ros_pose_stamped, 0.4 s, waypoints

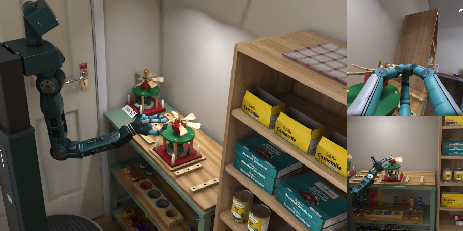R 430 -333 227, 39 -83 40, -81 -52 -28, 0, tips 0 -7 151, 5 3 151, -9 5 151. Base. Camera -644 -1562 1193, 59 64 -50, 75 -66 4
pose: {position: {x: 0.4298, y: -0.3332, z: 0.2272}, orientation: {x: 0.411, y: -0.363, z: 0.768, w: 0.332}}
gripper: {position: 0.0000}
thumb: {thumb_x: 0.0000, thumb_y: -0.0066, thumb_z: 0.1509}
index: {index_x: 0.0050, index_y: 0.0029, index_z: 0.1511}
middle: {middle_x: -0.0092, middle_y: 0.0053, middle_z: 0.1511}
base: {forward: 0.0000, left: 0.0000, turn_left: 0.000}

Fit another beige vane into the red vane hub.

pose: {position: {x: 0.4310, y: -0.3327, z: 0.2243}, orientation: {x: 0.410, y: -0.363, z: 0.767, w: 0.334}}
gripper: {position: 0.0207}
thumb: {thumb_x: 0.0000, thumb_y: 0.0139, thumb_z: 0.1378}
index: {index_x: -0.0204, index_y: -0.0118, index_z: 0.1299}
middle: {middle_x: 0.0166, middle_y: -0.0100, middle_z: 0.1309}
